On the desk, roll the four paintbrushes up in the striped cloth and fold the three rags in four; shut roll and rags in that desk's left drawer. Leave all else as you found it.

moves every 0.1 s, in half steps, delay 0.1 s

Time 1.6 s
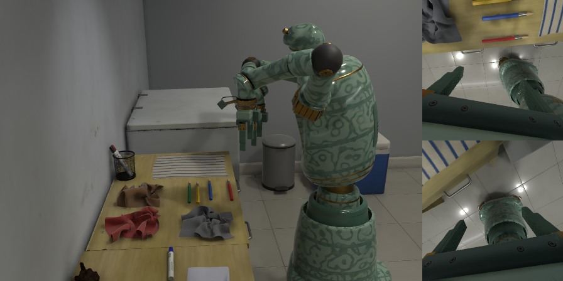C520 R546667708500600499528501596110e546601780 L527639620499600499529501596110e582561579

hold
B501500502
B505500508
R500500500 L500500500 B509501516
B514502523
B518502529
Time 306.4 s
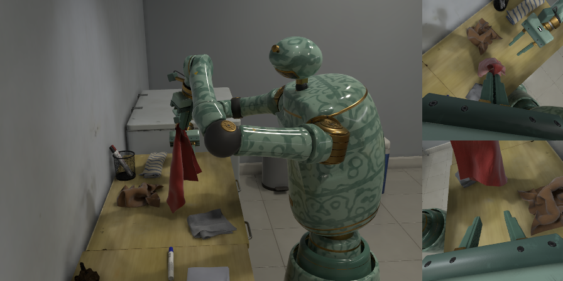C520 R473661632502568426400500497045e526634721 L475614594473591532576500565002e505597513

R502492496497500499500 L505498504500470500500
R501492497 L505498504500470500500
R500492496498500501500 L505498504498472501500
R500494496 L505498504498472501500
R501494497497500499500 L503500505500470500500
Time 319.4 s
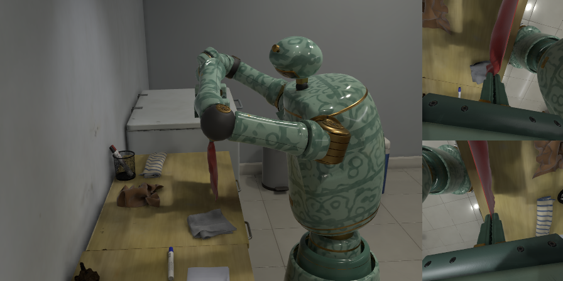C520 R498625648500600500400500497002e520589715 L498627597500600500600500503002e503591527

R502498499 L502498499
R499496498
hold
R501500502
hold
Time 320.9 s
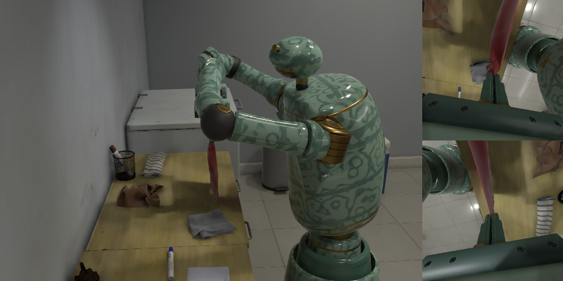C520 R498626648500600500400500497002e520589715 L498627596500600500600500503002e503591527

hold
R501500502 L500500500
R501506506502498499500 L501506506
R502512511 L503512512
R498516513 L498516513
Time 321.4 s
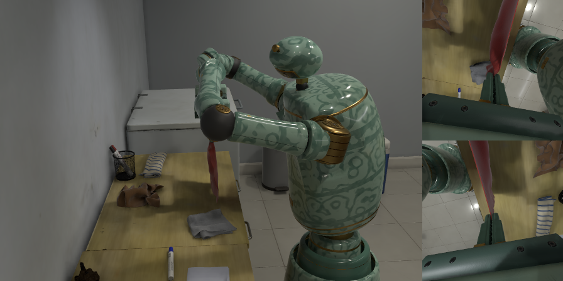C520 R498627649500600500400500496002e520589716 L498628597500600500600500503002e502591527

R494520513 L493518511502500499500
R486526508 L484524508
R476530503 L477528505
R471532502 L471532502
R468534501 L467534499
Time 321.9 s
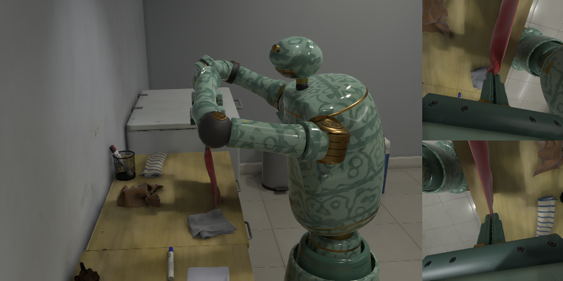C520 R494634651501600500400501496002e520594717 L494634600501600500600499503002e501597529

R465534500501500502500 L467534499
R464534499 L464534499
R464532499 L464532499e496540505
R465532500 L464532499
R465532500 L465532500
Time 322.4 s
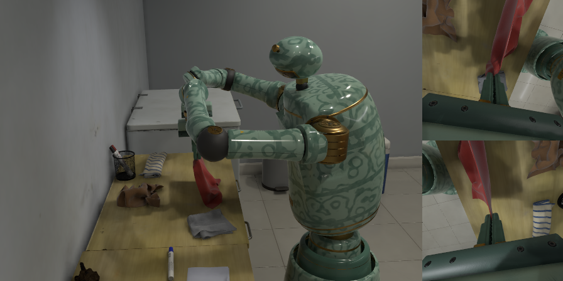C520 R484643651501600500400501497002e516601715 L484644599501600500600499503002e499606531

R465532500 L464532499
R465530500 L464530499
R467528499 L467528499
R471528499 L471528499
R474526500 L474526500
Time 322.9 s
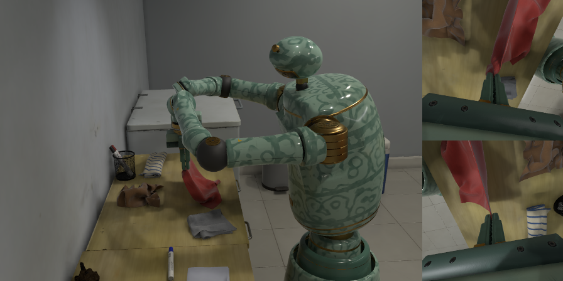C520 R475652651501600500400501497002e513608712 L474653599501600500600499503002e499615533

R474526500 L474526500501500502500
R477524500 L476524499
R477524500 L477524500e503530512
R478524499 L477522500
R477524500 L477524500
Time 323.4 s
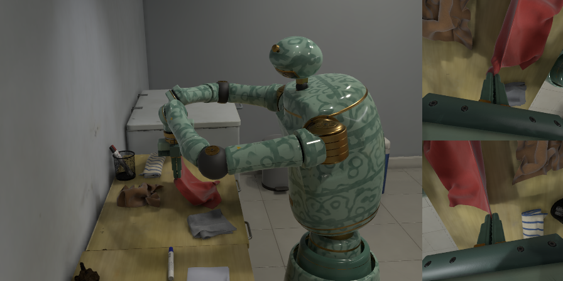C520 R467659651500600500400500497002e510613709 L467660599501600500600499503002e499622536

R479522501 L478522499
R488512500 L487514498
L497504499
hold
hold
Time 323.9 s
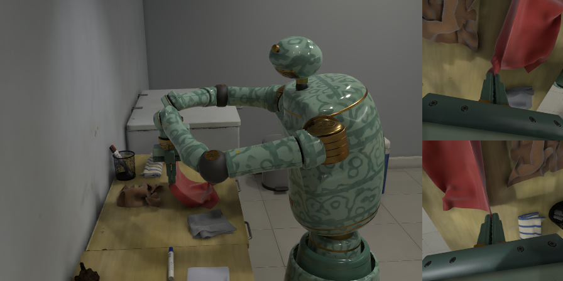C520 R464663650500600500400500497002e509616707 L463664599500600500600500503002e500626538

R500500500
hold
R501498497 L501498497 B500499500
R500498493 L500498493 B499497500
R498498489 L498498489 B498495500
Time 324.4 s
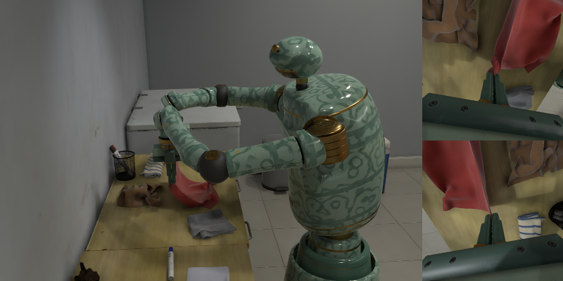C520 R464663650500600500400500497002e509616707 L463664599500600500600500503002e500625538

R497498488 L498498485 B498494500
R497498483 L496498482 B498492499
R495500477 L495500477 B497490499
R495500477 L495500477 B496489500
R495498473 L495498473 B496487500
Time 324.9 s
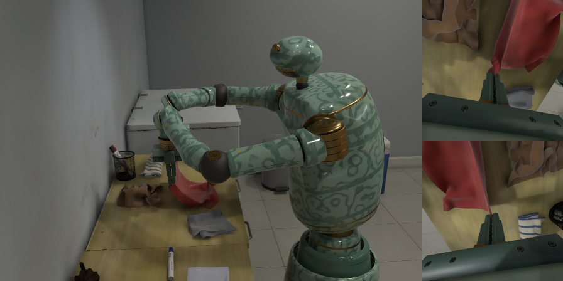C520 R464663650500600500400500497002e508616707 L463664598501600500600499503002e501626539

R493498469 L494498468 B496486499
R491498470 L493498469 B496486499
R493498469 L492498468 B495485499
R493498466 L493498466 B495485500
R492500468 L494498468 B495485500
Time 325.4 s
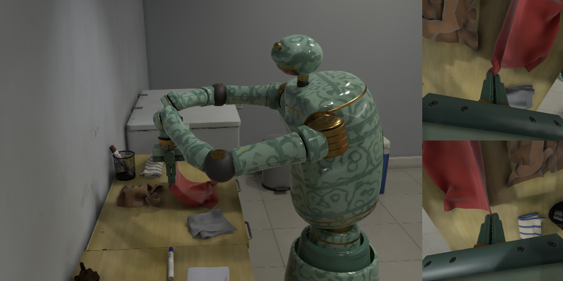C520 R464663650500600500400500497002e506616708 L463664598501600500600499503002e504626540

R491500470e487506471 L493500469 B495485499
R493498469e488506470 L493500469 B496485499
R494498471 L494498471 B496486499
R495498473 L494498471 B496488499
R496500474 L496500474 B496489500
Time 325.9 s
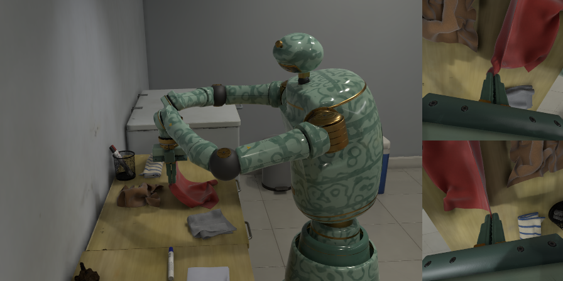C520 R464663650500600500400500497002e505616709 L463664598501600500600499503002e507626543

R495498480 L496498479e504510488 B497490500
R496498482500498500500 L496500482e504510491 B497491500
R496498486 L496500486 B498493500
R499498491 L498496489 B499495500
R500498493 L500498493
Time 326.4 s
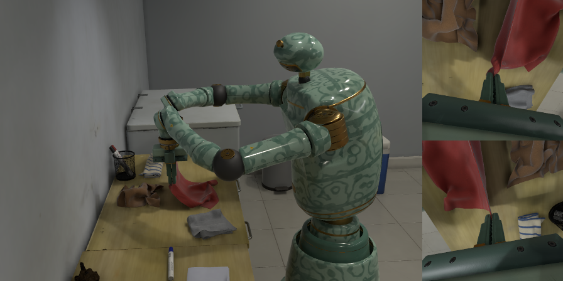C520 R464663650500600500400500497002e505616709 L463664598501600500600499503002e510627545

hold
hold
hold
hold
R519472500 L520472502
R536446501 L537446503499500498500
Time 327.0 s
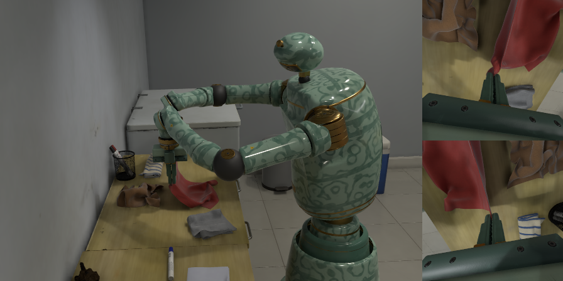C520 R464663649500600500400500497002e505616709 L463664598501600500600499503002e510627545

R543434504499500498500 L544436503
R543436504 L544436503501500497500
R540438501501500497500 L542438503
R542438503501500497500 L542438503500500496500
R542436503501500497500 L545436505
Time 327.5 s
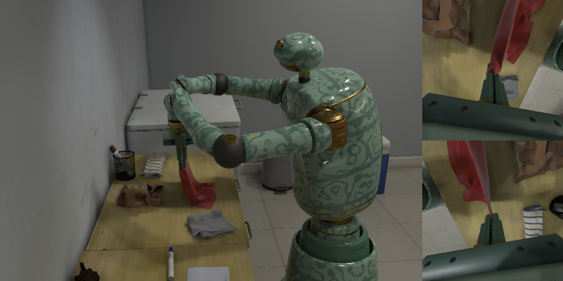C520 R474647650501600500400501497002e506604714 L473648599501600500600499503002e510614539

R542438503 L545436505
R543442502501500497500 L544442503
R546450502500500496500 L546450502500500496500
R549462503 L548464501
R550474502500500496500 L550476502500500496500
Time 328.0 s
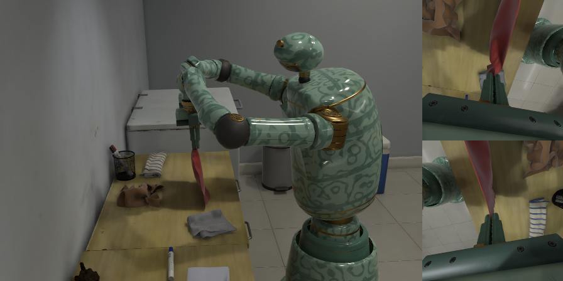C520 R485632651503600500400503497002e510591717 L485633600503600500600497503002e512599536

R554484500 L555484501
R555490501501500497500 L555488501501500497500
R555492501501500497500e509490511 L557492500500500496500
R557492500500500496500e508492509 L557492500
R554492500500500496500e508490509 L555492501500500496500
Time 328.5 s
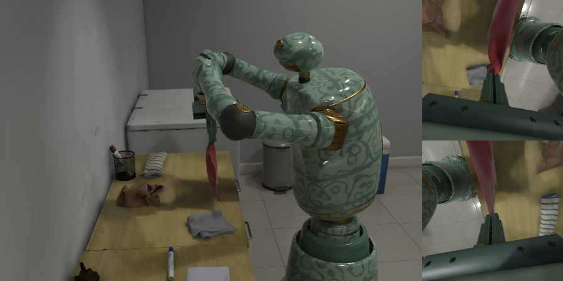C520 R500628651505600500400505497002e514586721 L500628600505600500600495503002e515593533

R555492501500500496500 L555492501
R555494501 L556494499500502496500
R555496501501500497500 L554496500
R552498501500498496500 L552500501500500496500
R551502499500498496500 L550502502
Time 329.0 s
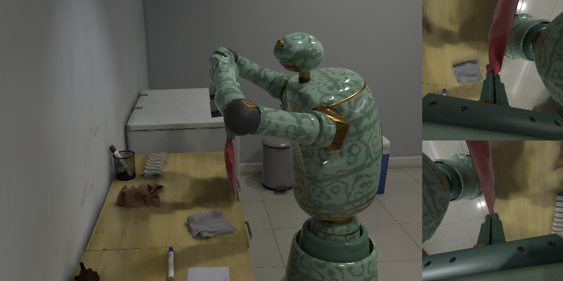C520 R514626652508600500400508497002e517583723 L514627601508600500600492502002e518589530

R547506499500500496500 L548506501500500496500
R545508500 L545508500
R540512501500500496500 L540512501501500494500
R536516501 L536516501
R526524500501500497500 L526524500
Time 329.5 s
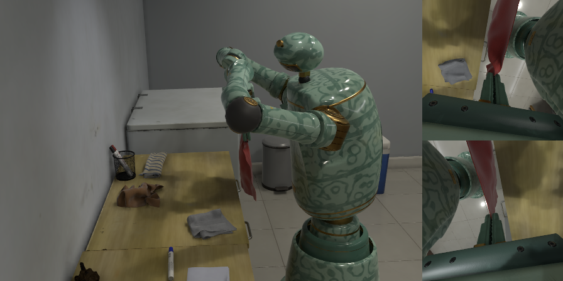C520 R527628652511599500401511497002e518581724 L527629601511599500599489503002e519587530

R516530499 L516530499
R509538499 L509538499
R503542501 L502542499
R501544502 L500542500
R500538500 L500538500
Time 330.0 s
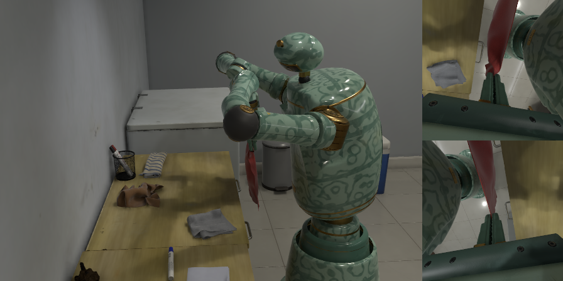C520 R531638652512599500401512497002e515587724 L531638601512599500599488503002e517593529

R502524499e492522498 L502524499
Re496512500
hold
L501498502
hold
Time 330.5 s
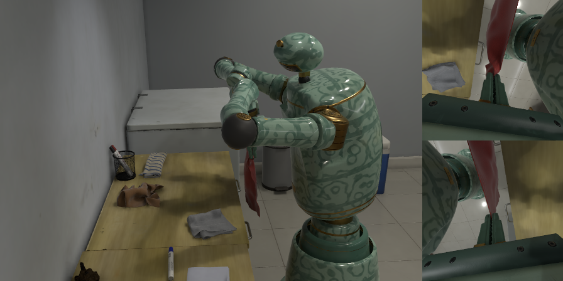C520 R531643652512599500401512497002e514591724 L531644601512599500599488503002e516598529

hold
hold
hold
hold
hold
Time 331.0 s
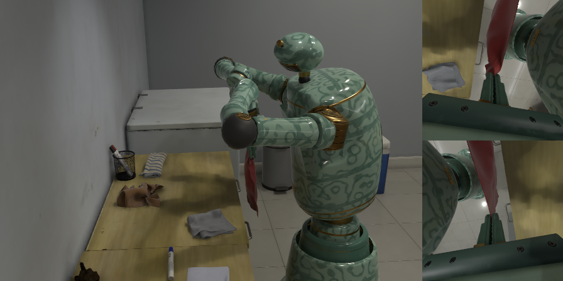C520 R531643652512599500401512497002e514591724 L531644601512599500599488503002e516598529

hold
hold
hold
hold
R481506500 L483506499
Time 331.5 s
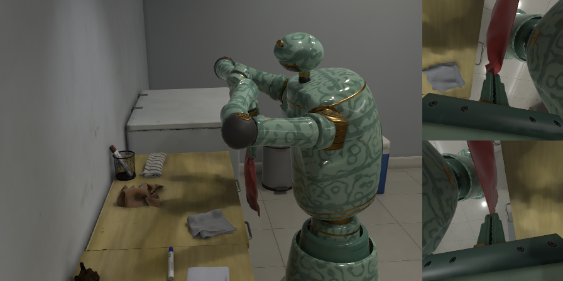C520 R531643652512599500401512497002e514591724 L531644601512599500599488503002e516598529

R462512500501500502500 L462512500
R453516501 L454516498499500503500e497524499
R453516501500500504500 L455516500500500504500e497526499
R456516501 L456514501500500504500e496526498
R458514500500500504500 L455514500500500504500e497522499
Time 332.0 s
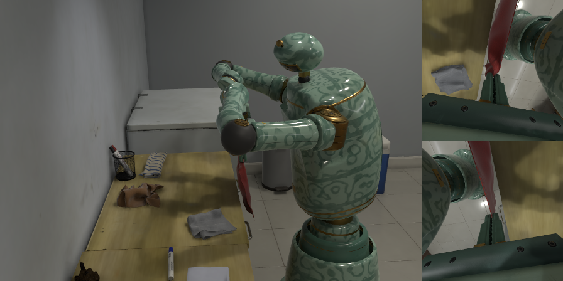C520 R521646652511599501401511497002e513595724 L521647601511599500599489503002e515602529

R455514500 L455516500
R457514498499500503500 L457516498499500503500
R455516500499500506500 L457514498500500504500
R455516500 L455514500
R455514500 L455514500499502503500
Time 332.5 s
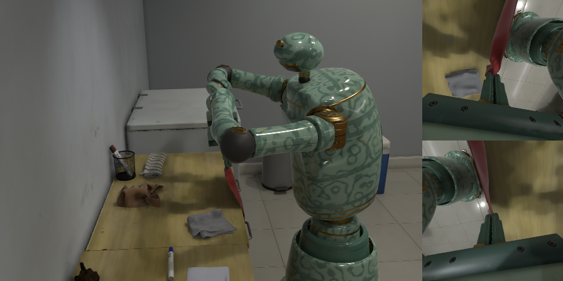C520 R509651652508600500400508497002e511600724 L509651600508600500600492503002e515607529

R455514500499500503500 L453514501500502504500
R455514500500500504500 L453514501500500504500
R454514498 L455514500
R452514499e493524488 L454514498499500503500
R453514501499500503500 L452514499500500504500
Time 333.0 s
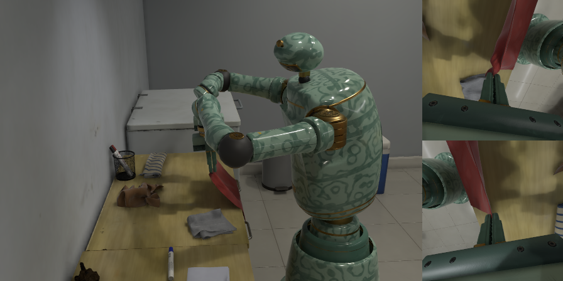C520 R496655651506600500400506497002e510604722 L496656600506600500600494503002e513612531

R455514500500500504500 L453514501
R455514500 L455514500e494524513
R452514499499500503500 L452512499500500504500
R452514499 L452514499
R455512500500498504500 L453512501500500504500
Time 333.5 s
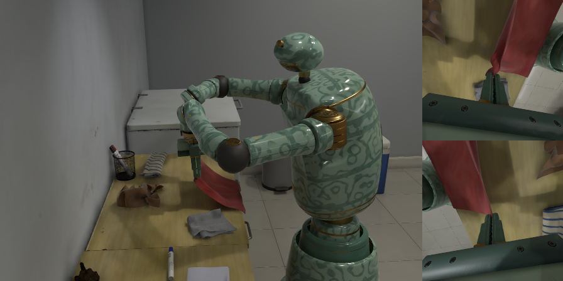C520 R483659651504600500400504497002e508610718 L483660600504600500600496503002e512617535

R455512500 L455514500
R454514498499500503500 L453514501500500504500
R453514501499500503500 L452514499
R453514501499500506500 L452514499
R457512498 L458512500500500504500
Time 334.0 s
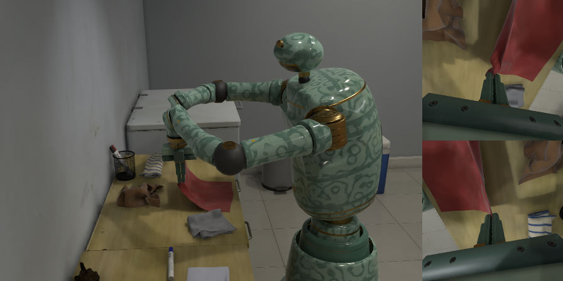C520 R470663651502600500400502497002e506614713 L470664599502600500600498503002e510621541

R476508499 L475506501
R493502500
hold
L502498499
hold
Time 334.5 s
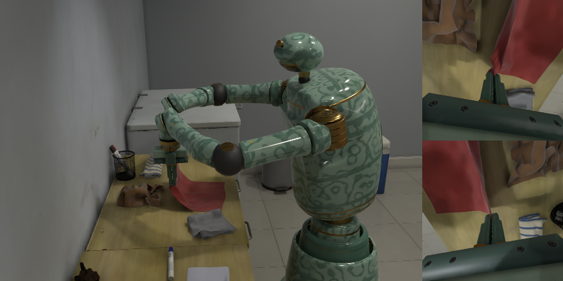C520 R464665650500600500400500497002e505616710 L464666599500600500600500503002e509622544

hold
R504498500 L503498501
R516498499500502504500 L513500499499502503500
R527500498501502506500 L524500497499504506500
R534500498500502507500 L529500498500504507500
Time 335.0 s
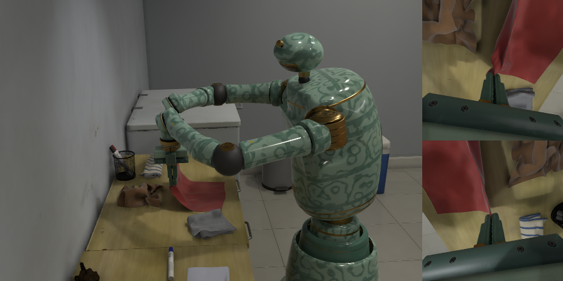C520 R465665650499600500400499498002e505616711 L464666599499600500600501503002e510623543

R536500497500504507500 L529502498501504506500
R536502497500504507500 L528502497501504506500e511514479
R533500496501502506500 L528500497500504507500
R534502498500502504500 L528504497500502507500
R536506497500504507500 L528506497500502507500
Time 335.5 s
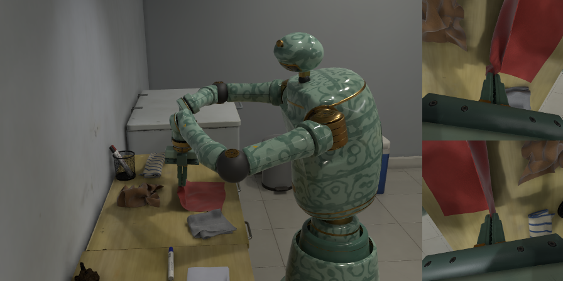C520 R474666649492600500400492500002e507615716 L472667598492600500600508499002e512625537

R536510497500504507500 L530510496500504507500
R537512496500502507500 L531514497500504507500
R539516495500502507500 L531518497500504507500
R538518497501504509500 L531518497500504507500
R538520497501504509500e503514505 L533518496500504507500
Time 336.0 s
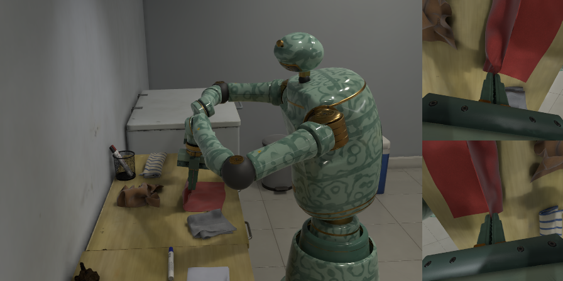C520 R484669649485599500401485503002e509616719 L480670598485599501599515496002e516628531

R538520497501504509500e502516499 L533518496500504507500
R536520497500504507500 L528520497501504509500
R536518497501502506500 L528520497501504509500
R533520496501502506500 L527520498501504506500
R528520497501502506500 L524522497500502504500
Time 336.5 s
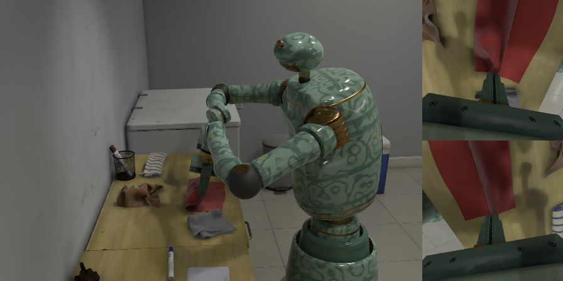C520 R494675648478597502403478507002e509619720 L488676597477597502597523493002e520633527

R525522499500502504500 L522522498500502504500
R525522499500502504500 L520520497500502504500
R527522498501502506500 L520522497499502506500
R524520497501502506500 L520522497500502507500
R524522497500504504500 L520522497501502506500
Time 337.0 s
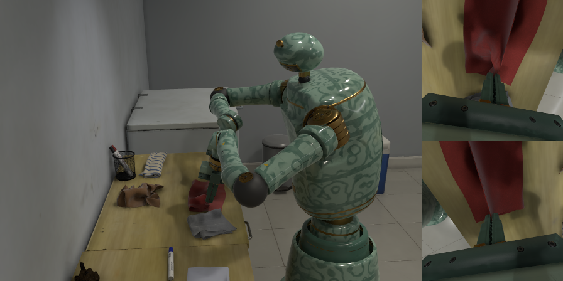C520 R501681647473596503404472509002e509622718 L494682596473596502596527491002e523638524

R522520498500502504500 L518520498500504504500
R514512501500500504500 L512512500499502503500
hold
hold
hold
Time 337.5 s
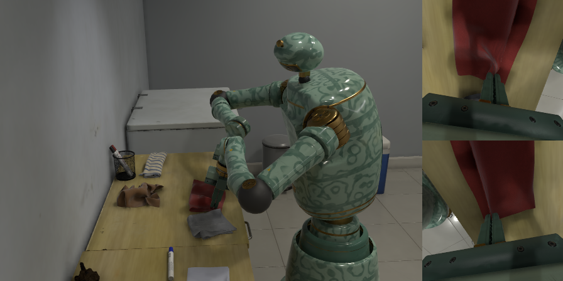C520 R505685647469595503405469510002e508625716 L497686596469595503595531489002e526641523

R502500499500502496510 L502500499501500497510
R503502501498502492500 L504502500500500493500e501504502
R506504501499500491500 L504502500499500491500e499504506
R506504501499500491500 L506502501498500489500
R509502499499500487500 L509502499499500487500
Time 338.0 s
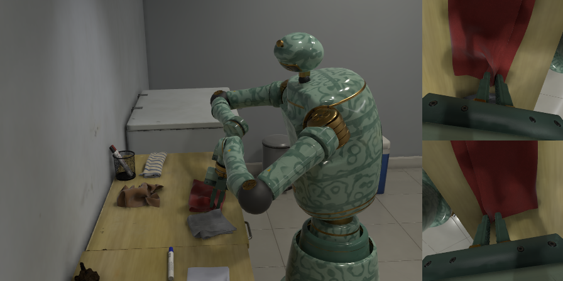C520 R506686647474596503404474511012e509625717 L498686596474596503596526490012e526642523

R513502499497500480504 L515502498498500482504
R515502498497500480500 L518500498497500480500
R513502499497500480500 L518500498497500480500
R512500500498500485500 L515500498498500485500
R511500498498500489500 L515500498498500489500
